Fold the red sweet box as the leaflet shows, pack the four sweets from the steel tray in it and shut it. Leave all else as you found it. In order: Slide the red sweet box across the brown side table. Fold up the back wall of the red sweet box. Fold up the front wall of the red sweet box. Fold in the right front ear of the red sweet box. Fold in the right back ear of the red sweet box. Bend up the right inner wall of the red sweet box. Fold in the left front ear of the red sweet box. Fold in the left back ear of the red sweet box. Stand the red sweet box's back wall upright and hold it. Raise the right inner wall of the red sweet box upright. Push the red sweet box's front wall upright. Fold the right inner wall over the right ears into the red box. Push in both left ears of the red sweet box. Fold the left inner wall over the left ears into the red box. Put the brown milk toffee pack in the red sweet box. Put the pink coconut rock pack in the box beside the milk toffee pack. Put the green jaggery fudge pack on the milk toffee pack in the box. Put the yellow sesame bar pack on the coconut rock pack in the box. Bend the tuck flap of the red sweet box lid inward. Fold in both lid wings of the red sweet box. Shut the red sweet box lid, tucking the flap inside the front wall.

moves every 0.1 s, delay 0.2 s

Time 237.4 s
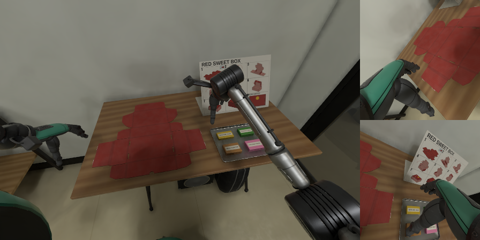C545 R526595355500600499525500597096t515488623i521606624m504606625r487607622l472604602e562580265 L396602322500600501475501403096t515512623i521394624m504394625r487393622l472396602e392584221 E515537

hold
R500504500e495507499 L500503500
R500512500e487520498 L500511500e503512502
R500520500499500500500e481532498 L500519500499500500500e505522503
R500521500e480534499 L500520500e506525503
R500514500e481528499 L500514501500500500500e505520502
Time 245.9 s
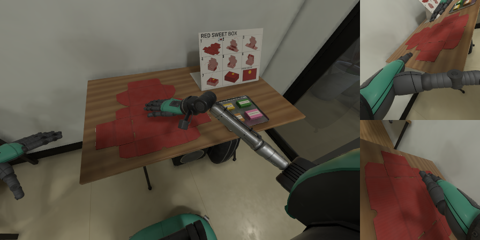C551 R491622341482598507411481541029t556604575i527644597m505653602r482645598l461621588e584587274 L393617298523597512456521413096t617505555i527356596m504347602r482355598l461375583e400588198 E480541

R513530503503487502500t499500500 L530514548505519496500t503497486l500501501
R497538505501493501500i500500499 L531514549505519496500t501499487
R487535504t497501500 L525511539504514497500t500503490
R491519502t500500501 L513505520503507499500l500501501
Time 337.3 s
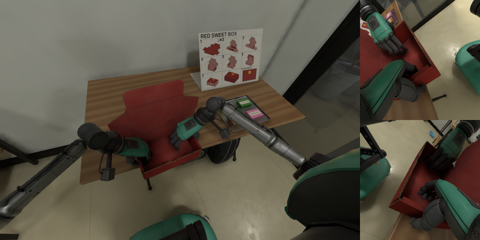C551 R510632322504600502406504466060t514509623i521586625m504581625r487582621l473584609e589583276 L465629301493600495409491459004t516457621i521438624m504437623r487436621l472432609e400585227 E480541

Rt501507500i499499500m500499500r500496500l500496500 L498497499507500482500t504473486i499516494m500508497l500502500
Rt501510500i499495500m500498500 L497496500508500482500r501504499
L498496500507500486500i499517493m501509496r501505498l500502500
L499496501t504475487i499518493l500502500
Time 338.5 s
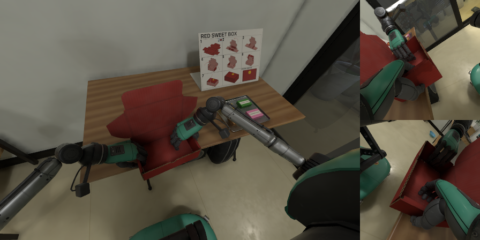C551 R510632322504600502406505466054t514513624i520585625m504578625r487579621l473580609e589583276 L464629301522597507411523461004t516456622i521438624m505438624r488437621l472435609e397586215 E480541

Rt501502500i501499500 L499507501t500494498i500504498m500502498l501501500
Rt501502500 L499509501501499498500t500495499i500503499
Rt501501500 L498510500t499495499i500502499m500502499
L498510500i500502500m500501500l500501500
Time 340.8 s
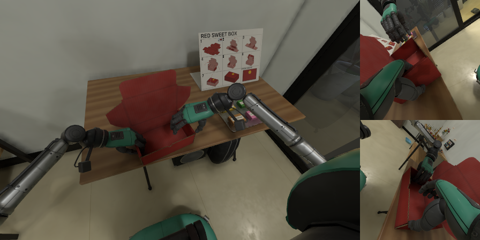C551 R508610326479598506403480488074t515502624i521591625m504591625r487592621l473592608e597580269 L459630318524597506410524465006t516458623i521436625m504438623r488438621l473436609e402586229 E480541

R502501512505517506500 L491500533
R503501511505517507500 L491500533500502500500
R503501511505518507500 L493500524
R502501511505518506500 L496500512501501500500
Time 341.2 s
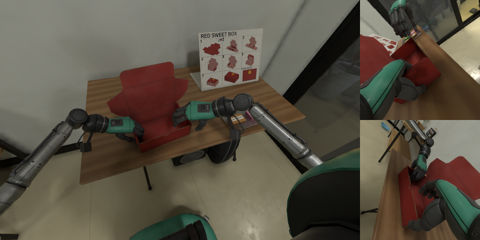C551 R509610331474595518405471511074t515502624i521591625m504591625r487592621l473592608e599582260 L455630331524597505408524468006t516458623i521436625m504438623r488438621l473437609e408583242 E480541

R501501511506518506500
R501501511506517506500
R506501511504517505500
R513500512501517504500
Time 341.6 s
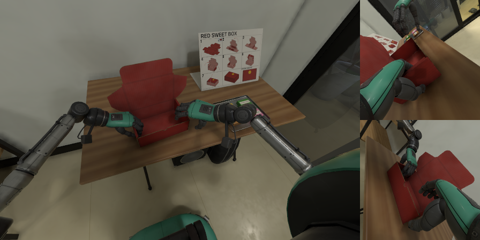C551 R510610336472590532413462532074t515502624i521591625m504591625r487592621l473592608e597586251 L454630334524597506408524469006t516458623i521436625m504438623r488438621l473437609e410582245 E480541

R525499514497517502500
R538500515493516499500e498503491
R547500516490516497500e502499497
R549499517488515496500e505496503
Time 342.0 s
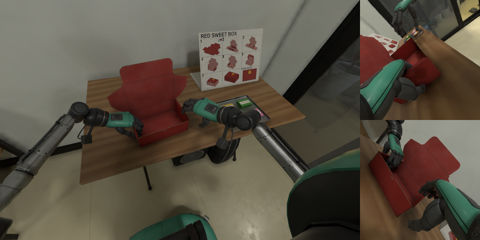C551 R519610342477591535424461552074t515502624i521591625m504591625r487592621l473592608e594589245 L454630334524597506408524469006t516458623i521436625m504438623r488438621l473437609e409582245 E480541

R549498518488515496500
R549498517489515497500
R550499517489516497500
R549499517488516496500 Ll500501500
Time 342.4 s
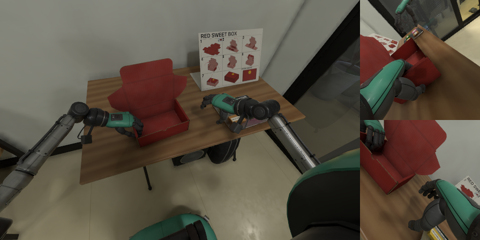C551 R540610349488596524436474572074t515502624i521591625m504591625r487592621l473592608e597587247 L454630334524597506408524469006t516458623i521437625m504438623r488438621l473437609e409582245 E480541

R549499518488515496500
R549499518489515496500
R546503516490514497500
R541509514491513497500
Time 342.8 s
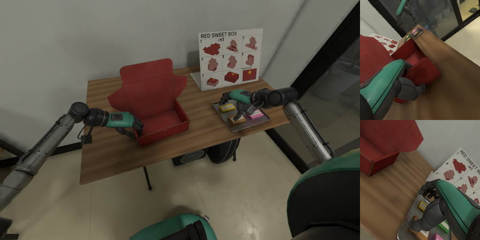C551 R560610355496600509453490588074t515502624i521591625m504591625r487592621l473592608e600583253 L454630334524597506408524469006t516458623i521437625m504438623r488438621l473438609e409582245 E480541

R528523510493509498500
R513539505
R502538501
R500521499
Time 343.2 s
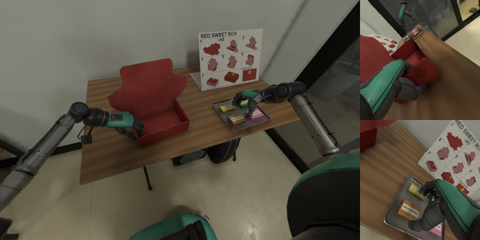C551 R572619359499600499464500593074t515502624i521591625m504591625r487592621l473592608e600582257 L454630334524597506408524469006t516458623i521437625m504438623r488438621l473438609e409582245 E480541

R500505500
hold
hold
hold
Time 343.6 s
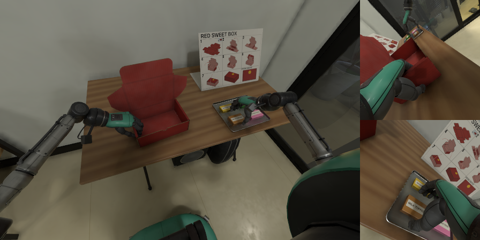C551 R572625359500600500464500593074t515502624i521591625m504591625r487592621l473592608e599583256 L454630334524597506408524469006t516458623i521437625m504438623r488438621l473438609e409582245 E480541

hold
R500499499 L500500499
R500498499
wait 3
R501506501500502500500t500505500i500496500m500496500r500496500l500496501 L500499500t500496499i500502500m500501500
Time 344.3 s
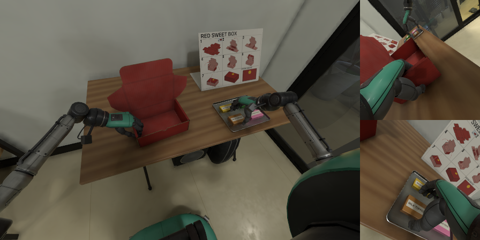C551 R572624359500600500464500593074t515502624i521591625m504591625r487592621l473592608e599583256 L454630334524597506408524469006t516458623i521437625m504438623r488438621l473438609e409582245 E480541

R501512501500504500500t500507500i500494500m500495500r500495500l500495501 L500498500t500499500i500501500
R501517500m500495500r500495500l499495501 L500496500t500501500i500499500m500499500r500499500l500499500
R500515500t500506500i500494500m500495500r500495500l499499499 L500492500500499500500t500501500m500498500r500498500l500498500
R500510500t500505500i500494500m500495500r500495500l499502499 L501477499499497503500t500502500i500497500m500497500r500497500l500497500e488494498
R500504500t500505500i500494500m500495500r500495500l499503498 L502461497498494506500t500502500i500497500m500497500r500497500l500497500e482489497
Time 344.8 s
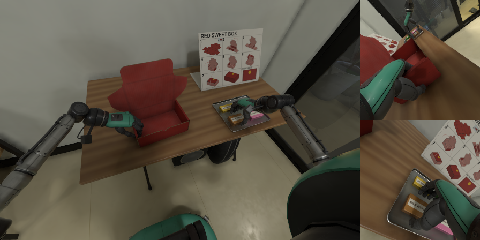C551 R573629359500600500467500595063t515508624i521586625m504586625r487587621l473583611e598585255 L454629334524597506408524469009t516460623i521436625m504437623r488438621l473437609e409582244 E480541

Rt500505500i500495500m500495500r500495500l499504498 L503450497497492507500t500509500i500493500m500493500r500494500l500492500
Rt500504500i500495500m500495500r500495500l499504498 L504452497497492506500t499515501i500492500m500491501r500492500l500490500
Rt500504500i500495500m500496500r500495500l499508498 L503469498498495504500t499514501i500495500m500493502
Rt500504500i500495500m500496500r500495500 L501488499499498502500t500510501i500499501m500497502
